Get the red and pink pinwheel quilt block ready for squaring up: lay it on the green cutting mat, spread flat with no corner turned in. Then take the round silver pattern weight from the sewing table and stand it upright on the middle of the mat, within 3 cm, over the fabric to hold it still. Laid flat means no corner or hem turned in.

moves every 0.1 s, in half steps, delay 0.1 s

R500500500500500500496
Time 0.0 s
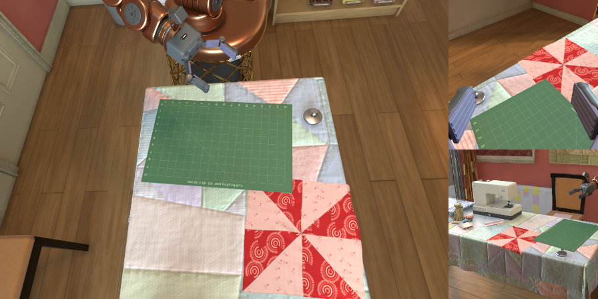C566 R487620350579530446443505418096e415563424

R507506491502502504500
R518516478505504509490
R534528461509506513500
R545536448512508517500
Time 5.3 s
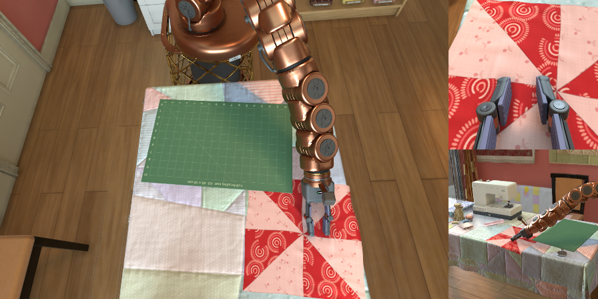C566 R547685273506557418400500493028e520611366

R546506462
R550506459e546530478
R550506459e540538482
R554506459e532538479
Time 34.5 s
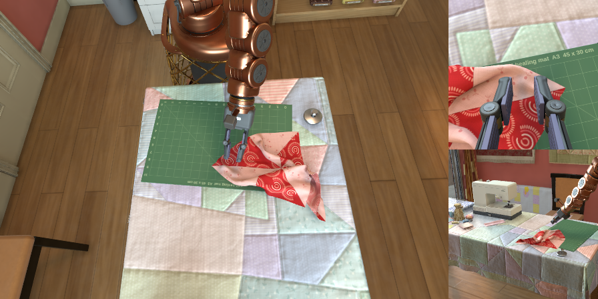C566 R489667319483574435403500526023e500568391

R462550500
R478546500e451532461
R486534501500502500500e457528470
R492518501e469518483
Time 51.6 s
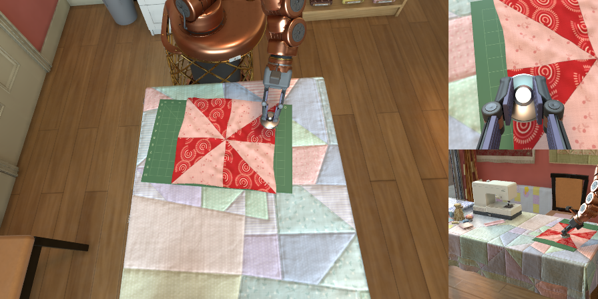C566 R515668349483574434403500525020e492573394

R398498474500538500500e446508475
R398498472500540500500e448508475
R398502472500538502500e450512475
R410518477500534502500e460520472
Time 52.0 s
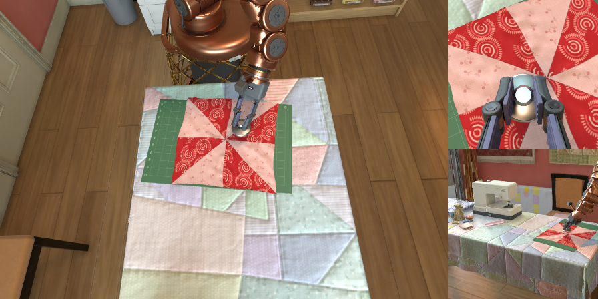C566 R494668343465574442414500551020e480574389

R427534483500528502500e475530469
R457544490500516502500e495534471
R484544496498506500500e508532479
R498532500
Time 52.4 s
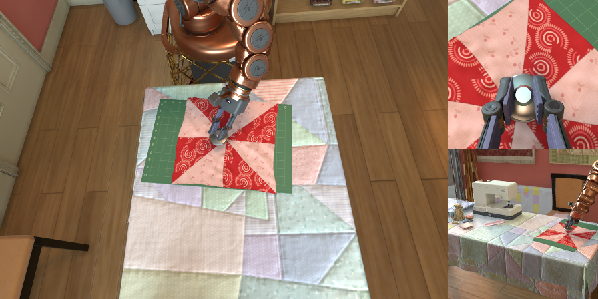C566 R479675340454574450425499567020e475580382

R500520502
R500508502
R500502500
hold
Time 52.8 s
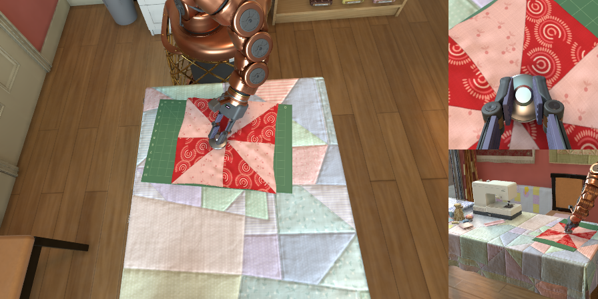C566 R478680340454573450426500567020e476584380

hold
R500498500
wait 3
R500500500500500500518
hold
R500502500
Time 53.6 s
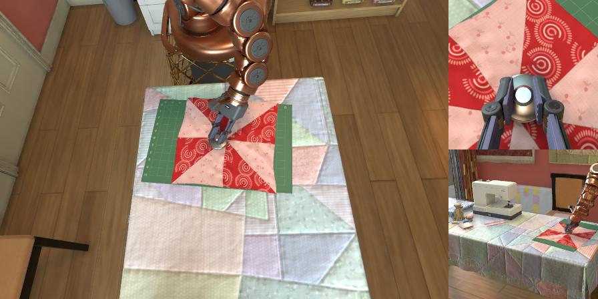C566 R478680339454573450426500567021e476583380

hold
hold
hold
hold
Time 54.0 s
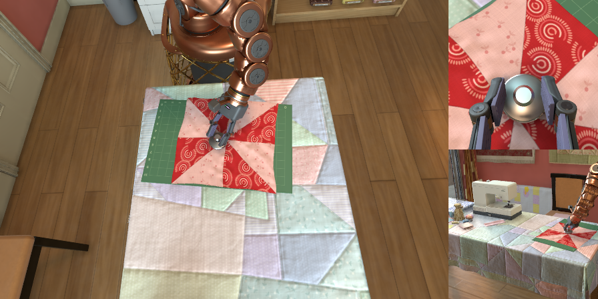C566 R478680339454573450426500567038e476584380

hold
R500498500500500500512
R504482504
R507460509500500500528
R511434513
R515414515500500502530
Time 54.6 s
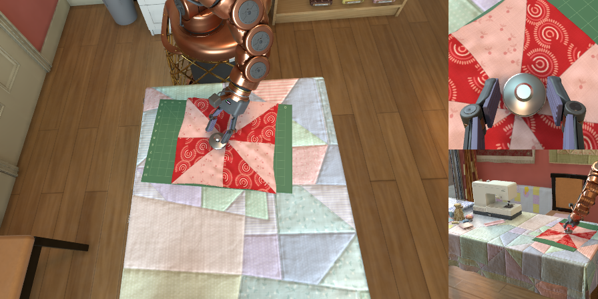C566 R480674341455573450426500567054e475581382

R518402520e486442545
R520400522500500500524e488444545
R518402522e488450541
R518410520500502502511e491456535
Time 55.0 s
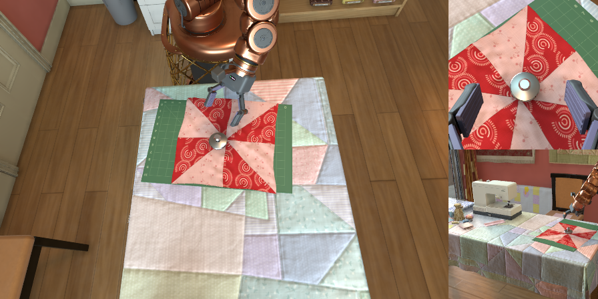C566 R483653345455574450425500567089e471569392

R515430515
R509450511
R503476506
R500492502
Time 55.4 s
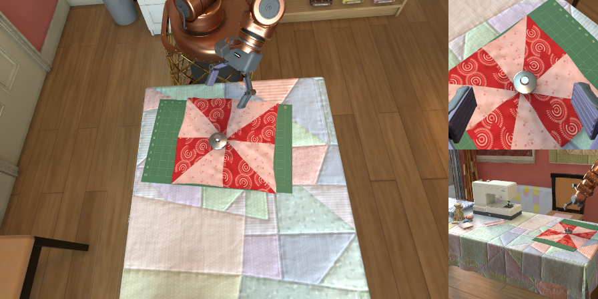C566 R486640348455574450426500567096e469562397

hold
R500498500500500500500
hold
R500500500
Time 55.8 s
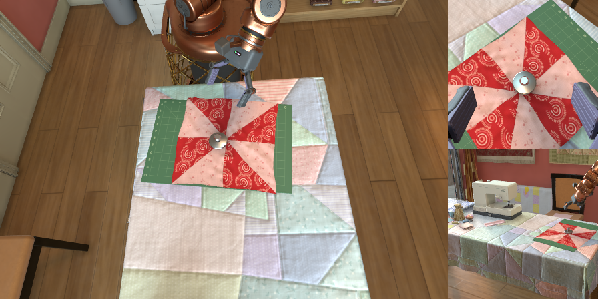C566 R486639348454573450426500567096e469562398

hold
hold
hold
hold
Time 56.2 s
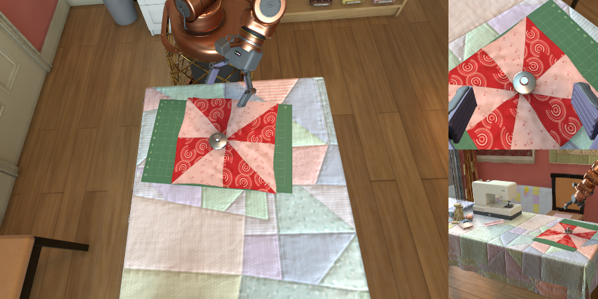C566 R486640348454573450426499567096e469562398

hold
hold
hold
hold
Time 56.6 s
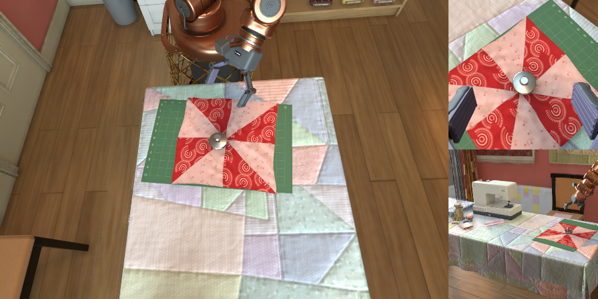C566 R486640348454573450426499567096e469562398

done
